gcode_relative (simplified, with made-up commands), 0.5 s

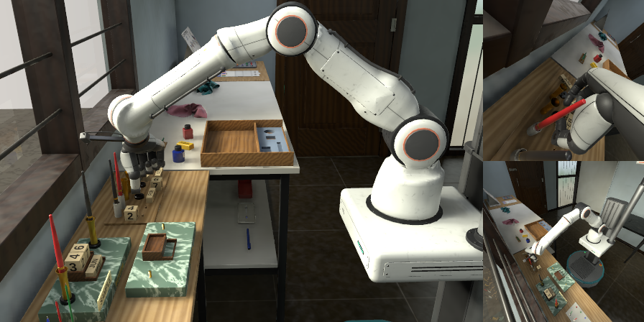R 729 -219 41, 0 -3 -100, 9 -100 3, 15, tips 24 41 155, 25 93 156, 9 62 106, -14 57 94, -30 55 84. Base. Camera 458 903 592, -2 -92 -39, -100 2 -1

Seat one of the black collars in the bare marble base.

G91 G1 X0.6 Y1.1 Z-8.9 A0.5 B0.1 C0.0 S15.2
